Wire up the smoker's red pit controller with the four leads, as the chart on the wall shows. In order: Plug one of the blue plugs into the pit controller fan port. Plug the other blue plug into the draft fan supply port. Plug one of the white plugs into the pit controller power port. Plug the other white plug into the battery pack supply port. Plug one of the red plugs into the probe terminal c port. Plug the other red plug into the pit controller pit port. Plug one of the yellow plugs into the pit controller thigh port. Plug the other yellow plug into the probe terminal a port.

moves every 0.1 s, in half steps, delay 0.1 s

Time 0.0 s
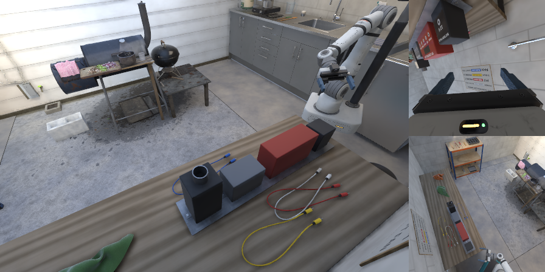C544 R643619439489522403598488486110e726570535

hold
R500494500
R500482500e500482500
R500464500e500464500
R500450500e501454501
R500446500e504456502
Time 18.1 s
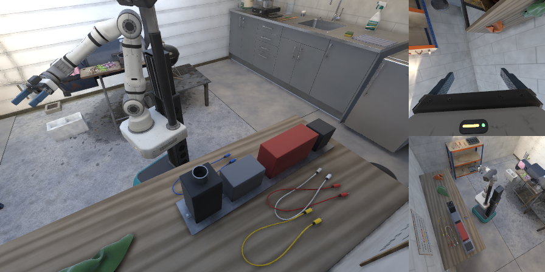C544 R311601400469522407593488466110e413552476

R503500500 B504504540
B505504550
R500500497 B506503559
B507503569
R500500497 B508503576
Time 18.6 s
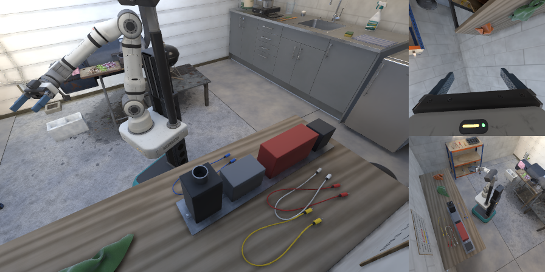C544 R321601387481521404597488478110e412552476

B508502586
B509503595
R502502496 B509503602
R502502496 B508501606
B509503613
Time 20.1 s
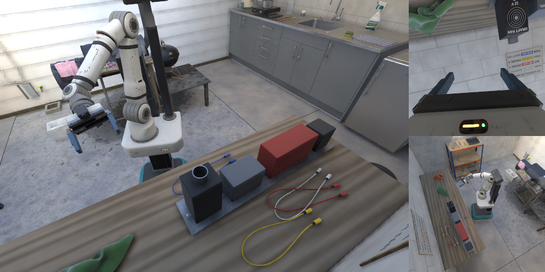C544 R414600349562521424578488561110e406552474

B509501587
R496500498 B506497578
B507499577
R513504496 B506499572
B502496562
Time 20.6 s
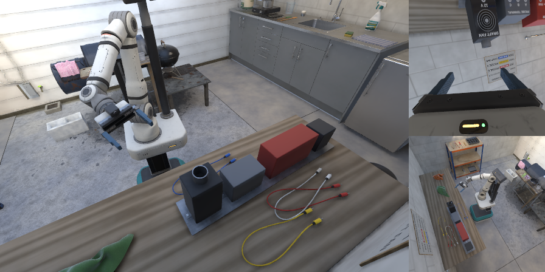C544 R444601352577522440563488577110e406552473

B503498555
R507502499 B503499545
R503502497500502500500 B502497535
B501498525
R501500501
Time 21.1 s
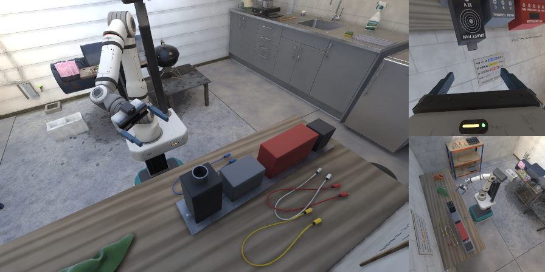C544 R453601356582521446557488582110e406552473

hold
R494498500
hold
hold
hold
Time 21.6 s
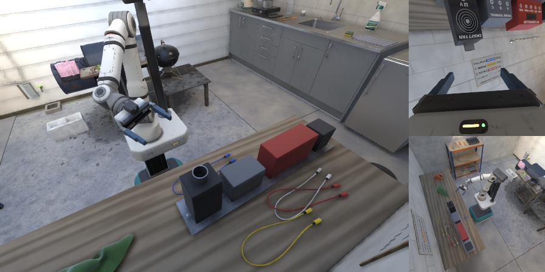C544 R455601356582521447556488582110e406552473

hold
R500500500
hold
hold
R508506506496490504460 B500500500
R517514512490480510460
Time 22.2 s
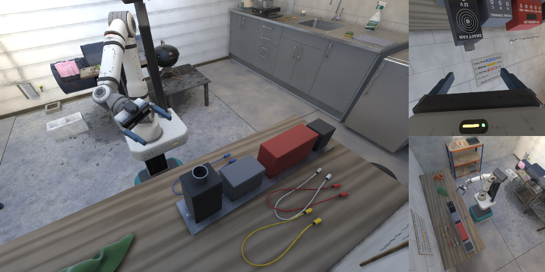C544 R455601357583522449554490584110e406552472

R526526516485466517460
R535534522481456521500
R539540527477448525460
R537542528474446525460
R534542531471446525460
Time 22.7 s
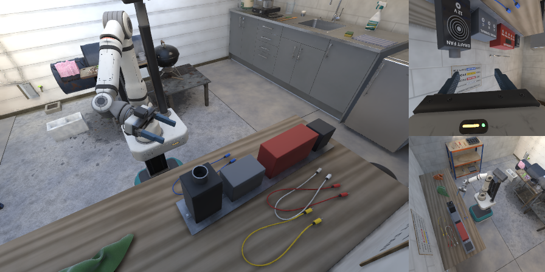C544 R464610362592532478518513597073e405549458

R532542528470448523460
R530540526467448523468
R526540525465448522500
R525538523464450520500
R522538520461452517500
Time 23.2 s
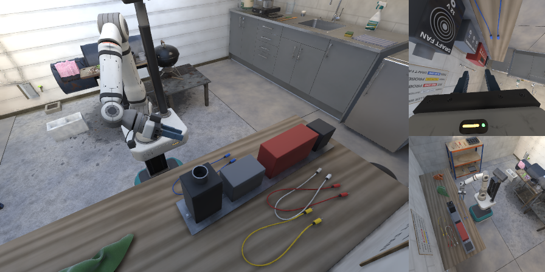C544 R472620369587549508469541586032e406549446

R524536519458452517500
R522536518457452516500
R522534515457454513500
R521534513456454509500
R521532510455454507500
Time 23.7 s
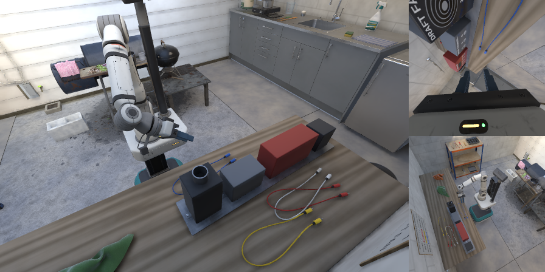C544 R478630373573565520434560545032e409549440

R521530510453456506500
R521528510453456503500
R522526512453454500500
R524526508455454499500
R524524508455456496500
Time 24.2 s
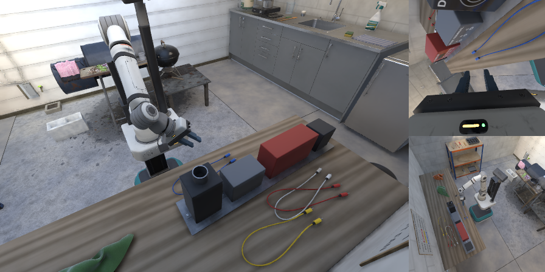C544 R484637376563575518425566488032e410549439

R525522509455456493500
R527522511455454490500
R529522511456452489500
R529522511458452487500
R531518512458452485500
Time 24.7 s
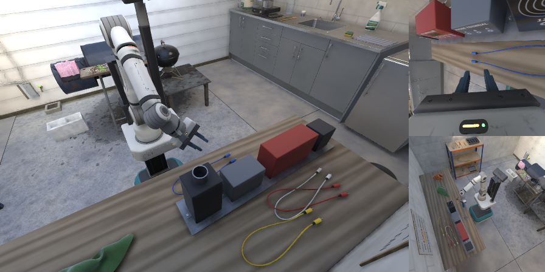C544 R491643378563576514447556436032e412550438

R531518512459450483500
R534520515462450483500
R535520517465450481500
R535520519467448479500
R533520521468446478500
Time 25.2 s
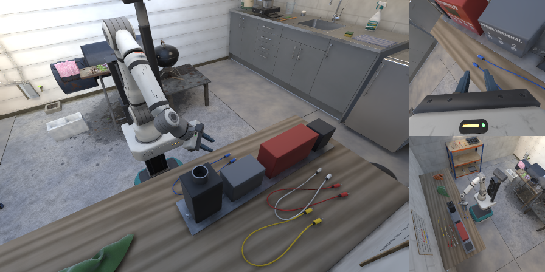C544 R500649383568571519495531405032e417551433

R535522522470446476500
R533524524471448475500
R530524524475450477500
R525520521479456478500
R521516516484466483500
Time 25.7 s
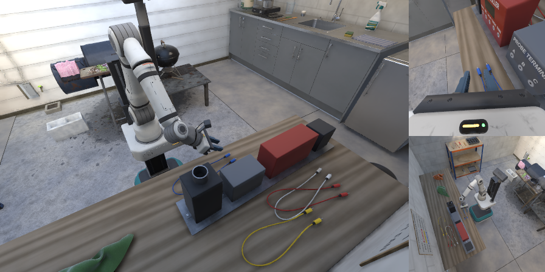C544 R508654388570563533537508407032e425554423

R514510512489476488500
R507506507495486494500
hold
R500500500
hold
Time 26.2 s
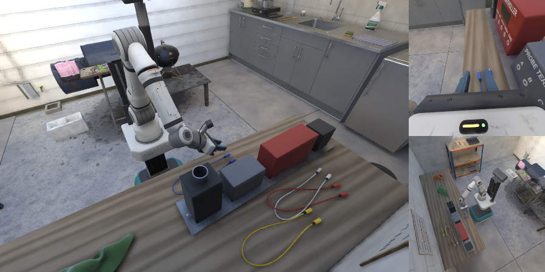C544 R510656389569561538548500412032e428555420

R500502500
R508520503500498500500
R515538505500496500500
R522554506500494500500
R522556506500494500500
R520546506
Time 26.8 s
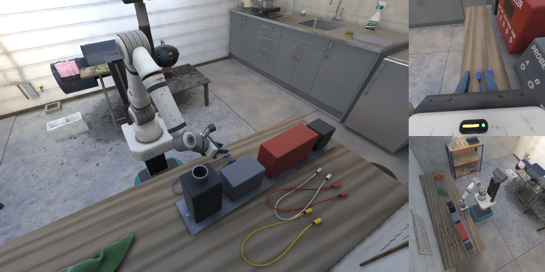C544 R513664390568561540551500414032e435559414

R511534503500498500500
R504518502
hold
hold
hold
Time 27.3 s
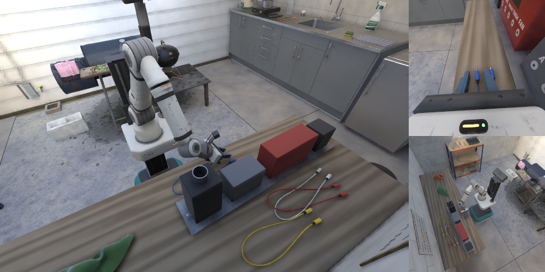C544 R515670391567561541552500414032e438562411

hold
R501516501
R503530503
R504530502
R503516500
R500506500
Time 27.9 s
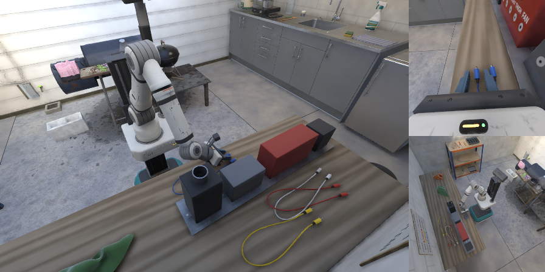C544 R516675391567561541552500415032e441564409

hold
hold
R500502500
R501500501499500501468
hold
hold
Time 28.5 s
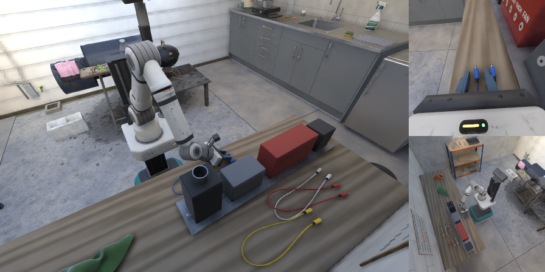C544 R516675391568562541552500415026e440564409

hold
hold
hold
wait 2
R500478500
R501452501
